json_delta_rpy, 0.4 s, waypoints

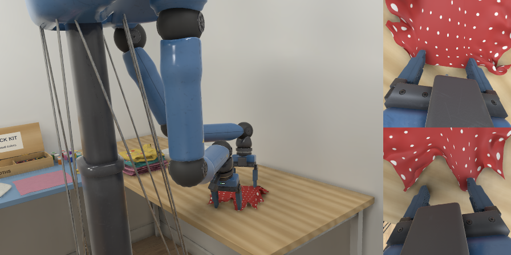R 322 17 815, 16 14 -98, 69 -73 0, 77. L 488 155 816, -15 -15 -98, -69 72 0, 82. Base. Camera -304 -1041 1368, 42 88 -20, 89 -44 -7

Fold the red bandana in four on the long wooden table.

{"right": {"position": {"x": 3.5, "y": -18.4, "z": -5.3}, "rotation": {"roll": 0.1, "pitch": 0.7, "yaw": 6.1}}, "left": {"position": {"x": 3.1, "y": 18.2, "z": -4.3}, "rotation": {"roll": 0.1, "pitch": 0.0, "yaw": 6.1}, "grip": 0.94}, "base": {"forward": 0.0, "left": 0.1, "turn_left": 0.0}}
